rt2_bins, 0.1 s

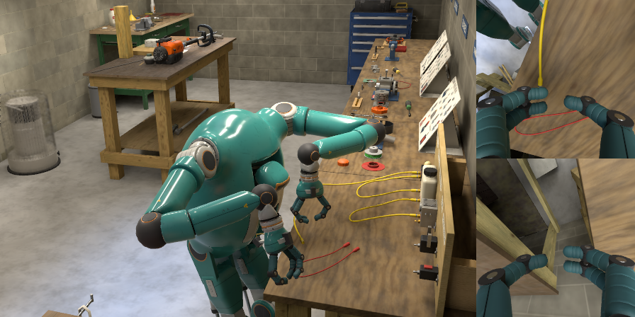R 438 -346 104, 41 -10 -90, 2 99 -10, 21, tips 0 -20 129, 12 18 130, -12 18 130. L 290 18 71, 9 -5 -99, 67 74 2, 21, tips 0 20 129, 12 -18 130, -12 -19 131. Base. Camera 1074 -1352 954, -57 72 -38, 79 61 -3

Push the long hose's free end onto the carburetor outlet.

0 128 128 128 128 128 128 213 128 128 128 128 128 128 128 128 128 124 121 121 131 134 123 212 128 128 128 128 128 128 128 128 128 128 128 128
